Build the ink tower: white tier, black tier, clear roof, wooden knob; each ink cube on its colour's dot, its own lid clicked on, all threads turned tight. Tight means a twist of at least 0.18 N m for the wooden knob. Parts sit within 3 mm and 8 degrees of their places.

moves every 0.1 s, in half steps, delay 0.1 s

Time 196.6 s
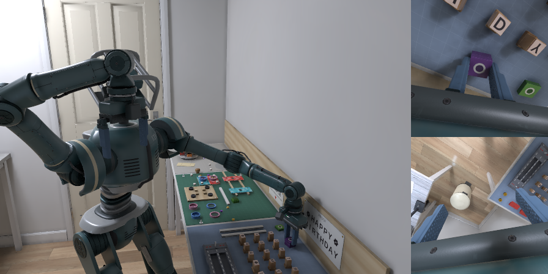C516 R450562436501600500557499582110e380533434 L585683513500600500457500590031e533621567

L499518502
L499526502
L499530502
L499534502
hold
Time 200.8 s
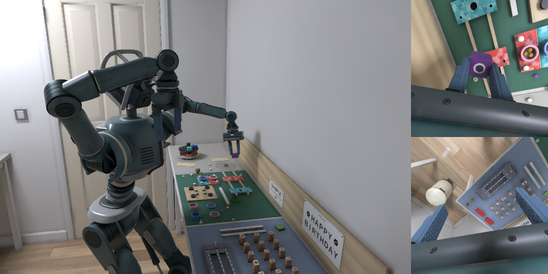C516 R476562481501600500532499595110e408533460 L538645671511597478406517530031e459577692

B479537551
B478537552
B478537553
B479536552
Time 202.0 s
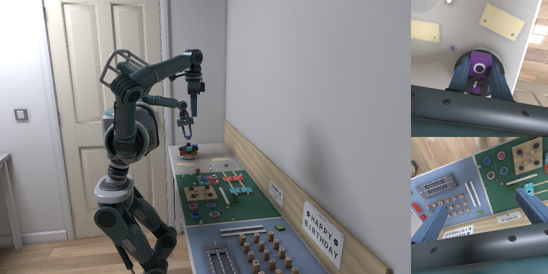C516 R488562558501600500491500600110e434533509 L468645757519597484402518490031e390577743

B490518525
B492515520
B494511515
B497507510
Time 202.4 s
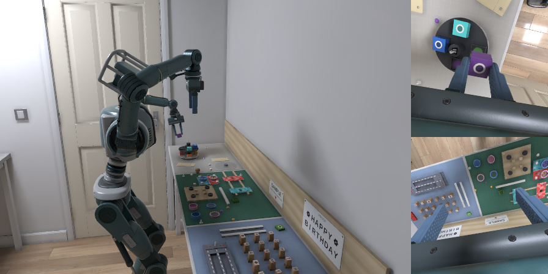C516 R487562572501600501484500599110e437533521 L452645769520597486403518482031e372577750

hold
hold
hold
hold
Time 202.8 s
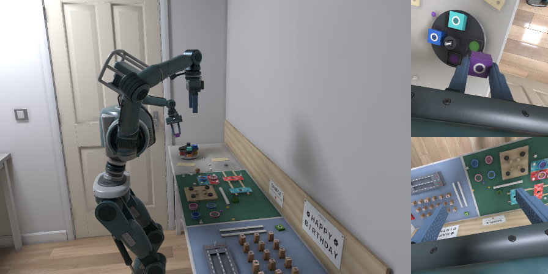C516 R487562573501600501483499599110e438533522 L451645770520597486403517482031e371577751

hold
hold
hold
L510512511503500503500
L524526524507500510500
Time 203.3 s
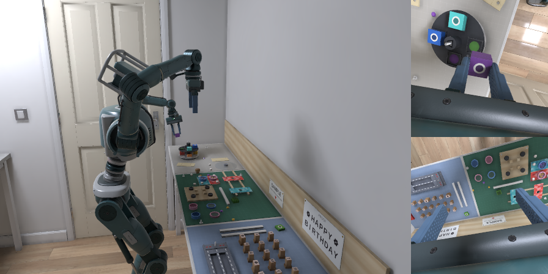C516 R487562573501600501483499599110e438533522 L451645771520597486403517482031e372578751

L540542538508500515500
L549552551512498517500
L552556555514498517500
L549552551514498517500
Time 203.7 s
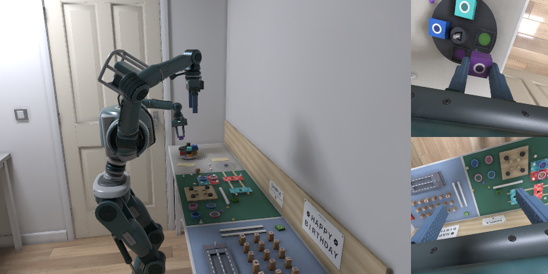C516 R487562573501600501483499599110e438533522 L458653778510599492402509482031e383588755

L539542540511500514500
L527528528507500508500
L515512516505500503500
hold
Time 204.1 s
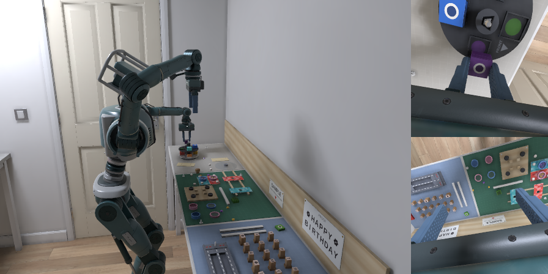C516 R487562573501600501483499599110e438533522 L467662787500600499402500482031e398602756

hold
hold
L502508481
L505514465500502500500
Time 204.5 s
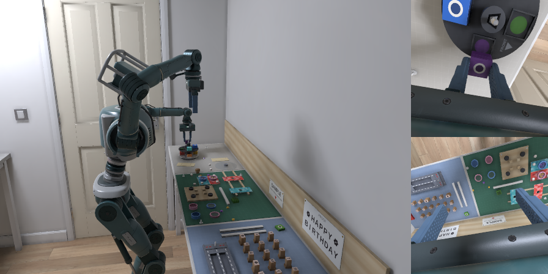C516 R487562573501600501483499599110e438533522 L467663787500600500402500482031e398602756

L504514473
L502512492
L500514500
L500514500
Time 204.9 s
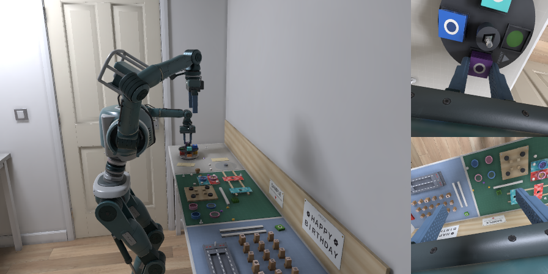C516 R487562573501600501483499599110e438533522 L468666783500600500402500483031e398603756

hold
L500502500
hold
hold
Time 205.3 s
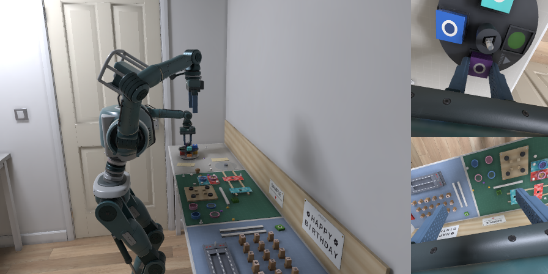C516 R487562573501600501483499599110e438533522 L468667783500600500402500483031e398603756

L500502500500500500512
hold
hold
hold
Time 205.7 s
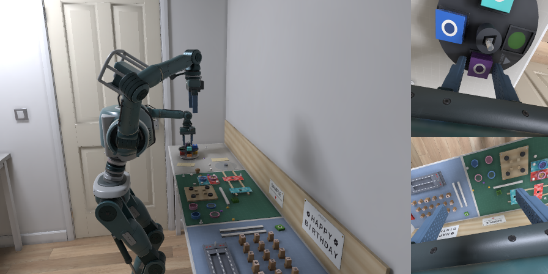C516 R487562573501600501483499599110e438533522 L468667783500600500402500483043e398603756

L502486501
L504462500500504500500
L521452499500508500500
L547462498500512500500
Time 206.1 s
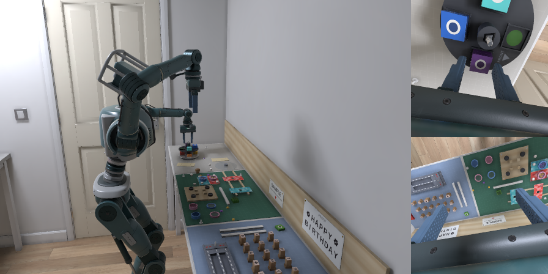C516 R487562573501600501483499599110e438533522 L469662783500600500401500485043e398602756

L568482487499514502500
L572502469499516502500
L569512446500518500500
L565518422501520498500e543516487
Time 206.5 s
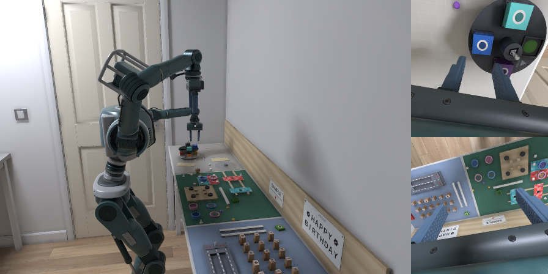C516 R487562573501600501483499599110e438533522 L485660776499600500400499498043e413609754

L560520404501522498500
L556520398500524500500
L553520396497524501500
L553518396498522499500
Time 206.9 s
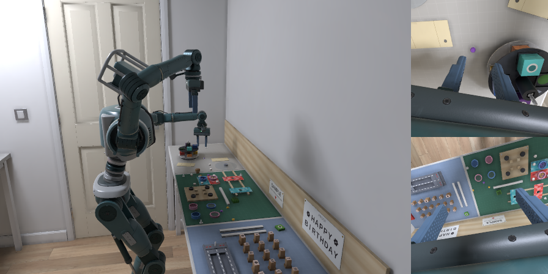C516 R487562573501600501483499599110e438533522 L497664755500600500401500515043e422613750

L551518396500522500500
L550518393500522500500
L547518394498522499500e555516466
L545518398498522499500
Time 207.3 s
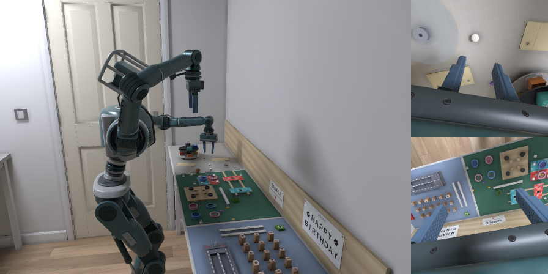C516 R487562573501600501483499599110e438533522 L508668732500600500405500532043e434618743

L539514412500518500500
L529510434500514500500
L519508460
hold
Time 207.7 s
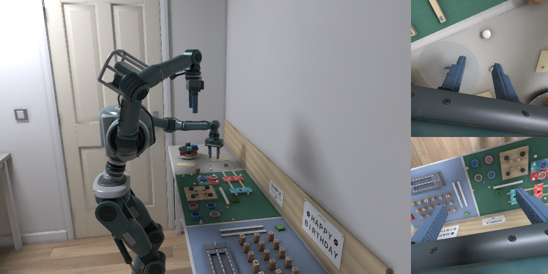C516 R487562573501600501483499599110e438533522 L515670717499600500409499541043e441620737

hold
L500498500
L500500500500502500500
L500500500
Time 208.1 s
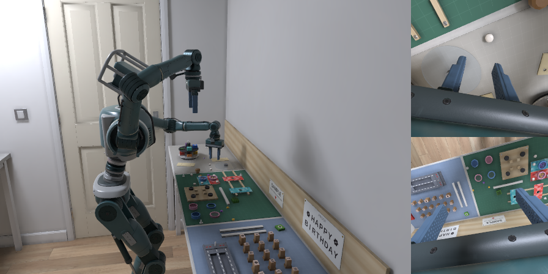C516 R487562573501600501483499599110e438533522 L515670716500600500409500541043e442621736

hold
B501499498
B503495491
B505490481
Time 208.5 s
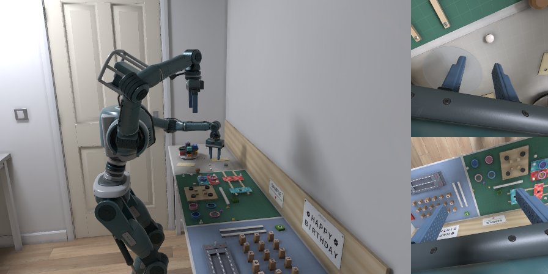C516 R487562572501600501484500599110e437533521 L517670715500600500410500543043e444621735

B507485471
B510480463
B512476455
B514472447
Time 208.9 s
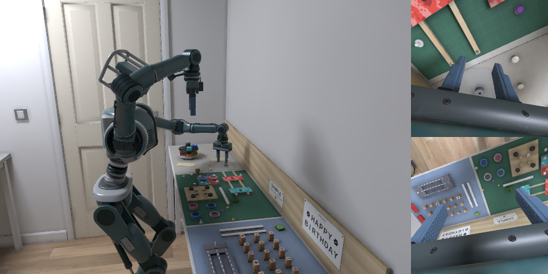C516 R487562557501600500493500600110e434533513 L529670697500600500414500551043e456621726

B515469440
B516466435
B517464432
B518463430
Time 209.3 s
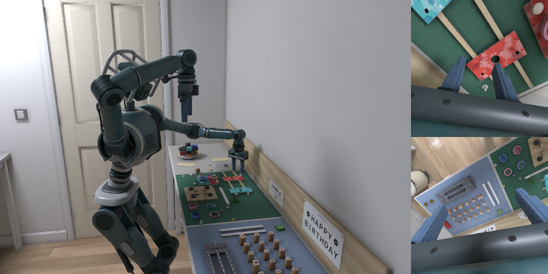C516 R481562524501600500514499599110e418533491 L552670652500600500427500568043e489621693

B518463429
B517462429
B517463430
B516465434
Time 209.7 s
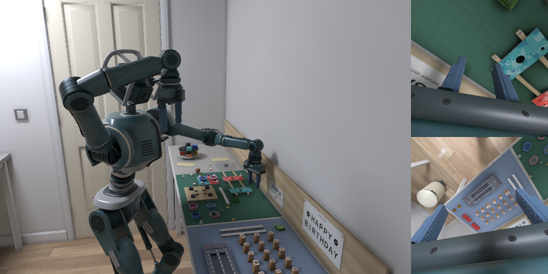C516 R468562492501600500535499594110e399533473 L565670602500600500443499582043e512621655

B515468439
B514471444
B513474450
B511478458
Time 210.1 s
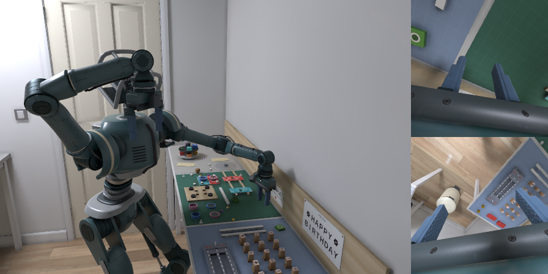C516 R453562469501600500551499586110e382533463 L567670561500600501458499591043e524621622

B509483468
B506488477
B504493486
hold
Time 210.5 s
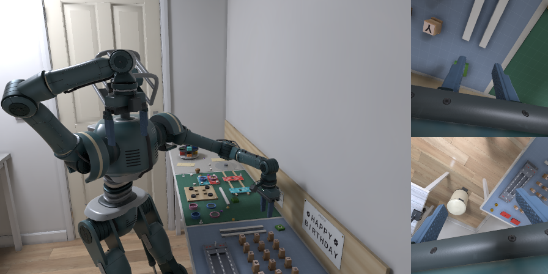C516 R445562460501600500557499582110e375533459 L566670543500600501465499594043e527621609

hold
hold
hold
hold
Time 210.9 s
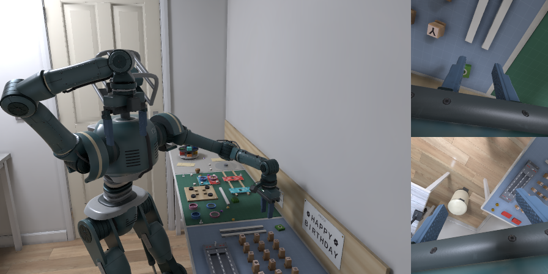C516 R445562461501600500557499582110e374533459 L566670543500600500465500594043e528621607

L532504497
L563510496
L571510495500498500500
L562508494
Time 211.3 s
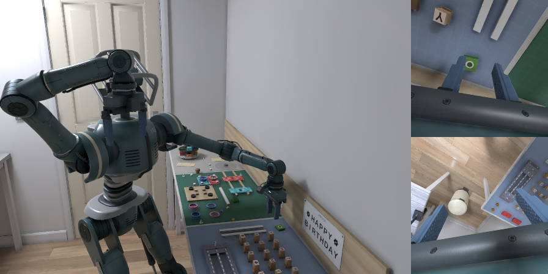C516 R445562460501600500557499582110e374533459 L576672542499600500465500594043e529619600

L537504497
L513502500
hold
hold
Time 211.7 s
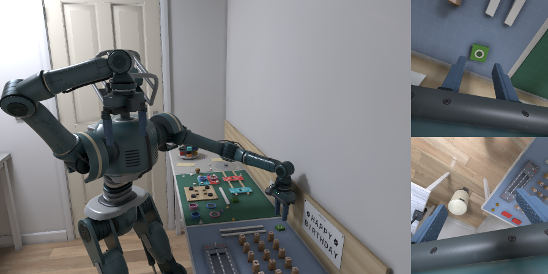C516 R445562460501600500557499582110e374533459 L581672541499600500465500594043e529618596

L500520500
L500540500
L500552500501502498500
L500552500
